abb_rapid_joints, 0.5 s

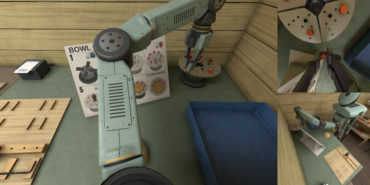R joints -15 114 83 75 68 103 -6, 728 -250 1010, -1 1 -100, -85 -52 1, 16. Torso joints 597. Base. Head -2 45. Camera 237 -3 1329, 71 -2 -71, -3 -100 0
MoveAbsJ [-14.7,113.9,82.8,75.3,67.7,103.0,-6.4], vmax, fine, tool0;
g_MoveTo 15.6;
Set_torso [597.3];
Set_base [0.0,0.0,0.0];
Set_head [-2.0,45.0];

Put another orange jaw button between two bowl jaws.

MoveAbsJ [-2.4,112.4,87.2,62.0,71.1,102.7,-4.0], vmax, fine, tool0;
g_MoveTo 8.4;
Set_head [-2.1,45.0];
